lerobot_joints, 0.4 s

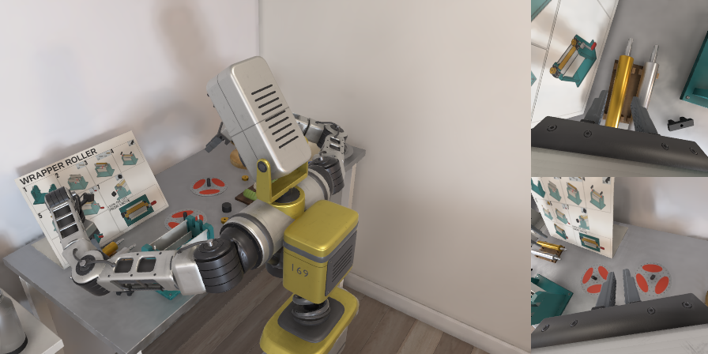R joints 72 67 -53 104 -93 66 0, 536 -277 1086, 59 39 -71, 55 -83 0, 14. L joints 72 27 -58 56 -103 93 -61, 589 198 930, 2 -26 -97, -100 -9 0, 42. Torso joints 409. Base. Camera -452 732 1794, 51 -69 -51, -81 -59 -1
{"right_j1.pos": 71.5, "right_j2.pos": 67.2, "right_j3.pos": -53.3, "right_j4.pos": 103.5, "right_j5.pos": -92.9, "right_j6.pos": 65.7, "right_j7.pos": 0.1, "right_grip.pos": 13, "left_j1.pos": 72.2, "left_j2.pos": 27.1, "left_j3.pos": -57.6, "left_j4.pos": 56.0, "left_j5.pos": -103.3, "left_j6.pos": 92.9, "left_j7.pos": -61.1, "left_grip.pos": 38, "t1.pos": 409.0, "forward.pos": 0.0, "left.pos": 0.0, "turn_left.pos": 0.0}

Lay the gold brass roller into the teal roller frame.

{"right_j1.pos": 71.5, "right_j2.pos": 67.2, "right_j3.pos": -53.3, "right_j4.pos": 103.6, "right_j5.pos": -92.9, "right_j6.pos": 65.7, "right_j7.pos": 0.1, "right_grip.pos": 13, "left_j1.pos": 69.4, "left_j2.pos": 26.2, "left_j3.pos": -58.6, "left_j4.pos": 54.4, "left_j5.pos": -104.2, "left_j6.pos": 89.2, "left_j7.pos": -62.4, "left_grip.pos": 38, "t1.pos": 409.0, "forward.pos": 0.0, "left.pos": 0.0, "turn_left.pos": 0.0}
